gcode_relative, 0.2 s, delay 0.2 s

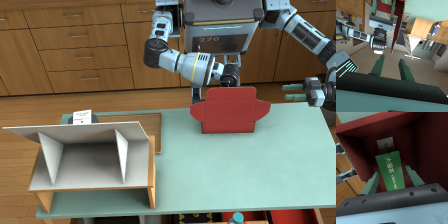R 519 -14 45, 0 0 -100, 100 -3 0, 71. L 601 191 227, -4 -100 1, 100 -4 -1, 40. Base. Camera 1599 -212 1184, -70 -3 -72, 1 100 -6

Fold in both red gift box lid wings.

T1 G91 G1 X-3.0 Y-21.7 Z46.5 A3.1 B0.0 C0.0 S37.2
